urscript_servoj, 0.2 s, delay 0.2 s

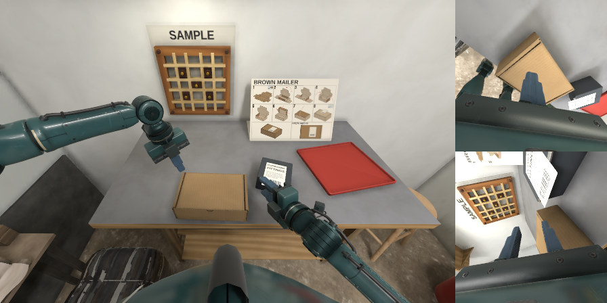R joints -5 33 -31 125 -7 -35 122, 448 -117 974, 87 38 -32, -28 -16 -95, 39. L joints 83 40 -91 90 93 -76 85, 502 152 1006, -1 -21 -98, 59 -79 17, 0. Torso joints 491. Base. Head 0 42. Camera 113 0 1426, 74 0 -67, 0 -100 0
servoj([-0.0936, 0.5822, -0.5335, 2.1876, -0.1239, -0.6076, 2.1293]) # right
rq_move(165) # right
servoj([1.4564, 0.7022, -1.5849, 1.5782, 1.6277, -1.3222, 1.4818]) # left
rq_move(255) # left
set_torso([0.491])
set_base([0.000, 0.000, 0.0000])
set_head([-0.0005, 0.7347])

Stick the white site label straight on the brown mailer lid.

servoj([-0.3448, 0.2877, -0.3581, 2.1677, -0.3793, -0.5451, 2.2667]) # right
servoj([1.4510, 0.7149, -1.5575, 1.4950, 1.6756, -1.3310, 1.7768]) # left
